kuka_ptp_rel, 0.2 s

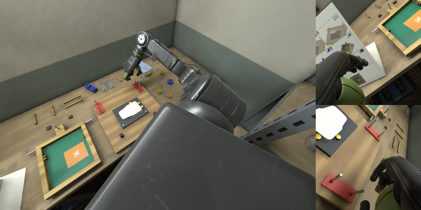R joints 24 50 -1 81 81 -92 -73, 460 -414 879, 8 -6 -99, 34 94 -2, 24, tips 17 20 106, 16 74 108, 7 43 74, -10 41 66, -21 39 59. L joints -15 52 36 132 74 -89 -5, 331 357 969, -1 -1 -100, -91 42 0, 96, tips 15 12 123, 21 -106 124, 4 -106 125, -13 -107 122, -28 -104 102. Torso joints 427. Base. Head -57 57. Camera 59 -59 1382, 29 -45 -84, -84 -54 0

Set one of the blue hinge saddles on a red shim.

R: GRIP(44.2)
R: SET_thumb({thumb_x 1.5, thumb_y -13.7, thumb_z 13.5})
R: SET_index({index_x 1.0, index_y 17.5, index_z 13.4})
R: SET_middle({middle_x -1.1, middle_y 11.9, middle_z 30.0})
R: SET_ring({ring_x -1.0, ring_y 3.8, ring_z 25.2})
R: SET_little({little_x 0.7, little_y -1.1, little_z 15.9})
